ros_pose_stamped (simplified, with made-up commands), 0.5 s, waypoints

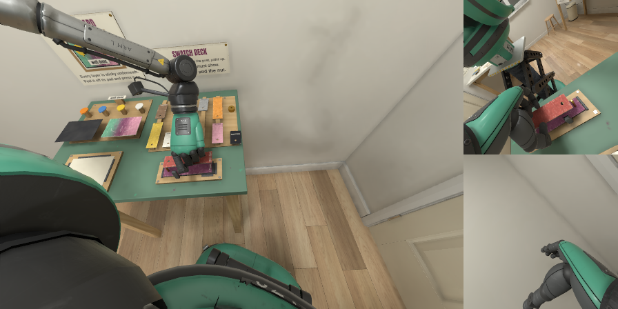R 502 -129 1256, 63 78 -4, 78 -62 11, 96, tips 15 -12 123, 21 106 124, 4 106 125, -13 107 122, -28 104 102. L 318 259 862, -2 5 -100, 91 42 1, 19, tips 17 -23 107, 17 -70 108, 6 -45 64, -11 -42 58, -22 -42 52. Base. Head 23 47. Camera 144 31 1245, 50 26 -82, 38 -92 -6
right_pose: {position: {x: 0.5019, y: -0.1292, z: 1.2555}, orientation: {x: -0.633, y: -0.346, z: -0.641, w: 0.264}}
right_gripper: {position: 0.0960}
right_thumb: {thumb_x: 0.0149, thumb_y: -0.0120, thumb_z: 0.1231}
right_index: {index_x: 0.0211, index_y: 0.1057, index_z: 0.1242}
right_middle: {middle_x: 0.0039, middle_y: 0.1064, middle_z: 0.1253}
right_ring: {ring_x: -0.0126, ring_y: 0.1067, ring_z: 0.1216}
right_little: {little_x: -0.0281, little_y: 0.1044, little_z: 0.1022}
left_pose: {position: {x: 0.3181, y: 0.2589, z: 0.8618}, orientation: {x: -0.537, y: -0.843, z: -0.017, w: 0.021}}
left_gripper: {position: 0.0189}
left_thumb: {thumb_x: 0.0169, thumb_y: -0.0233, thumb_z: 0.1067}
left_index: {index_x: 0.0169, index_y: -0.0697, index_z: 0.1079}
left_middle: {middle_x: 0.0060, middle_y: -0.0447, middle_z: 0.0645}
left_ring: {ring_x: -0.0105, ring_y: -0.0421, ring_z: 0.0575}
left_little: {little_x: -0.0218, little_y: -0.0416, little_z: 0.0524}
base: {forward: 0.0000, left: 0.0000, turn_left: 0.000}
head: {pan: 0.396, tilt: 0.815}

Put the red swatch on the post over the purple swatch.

right_pose: {position: {x: 0.5017, y: -0.1294, z: 1.2559}, orientation: {x: -0.633, y: -0.346, z: -0.641, w: 0.263}}
right_index: {index_x: 0.0211, index_y: 0.1056, index_z: 0.1243}
left_pose: {position: {x: 0.3113, y: 0.2756, z: 0.8538}, orientation: {x: -0.537, y: -0.843, z: -0.017, w: 0.021}}
left_gripper: {position: 0.0035}
left_thumb: {thumb_x: 0.0169, thumb_y: -0.0270, thumb_z: 0.1054}
left_index: {index_x: 0.0179, index_y: -0.0660, index_z: 0.1066}
left_middle: {middle_x: 0.0060, middle_y: -0.0448, middle_z: 0.0645}
left_ring: {ring_x: -0.0107, ring_y: -0.0423, ring_z: 0.0573}
left_little: {little_x: -0.0211, little_y: -0.0407, little_z: 0.0530}
base: {forward: -0.0002, left: 0.0002, turn_left: 0.000}
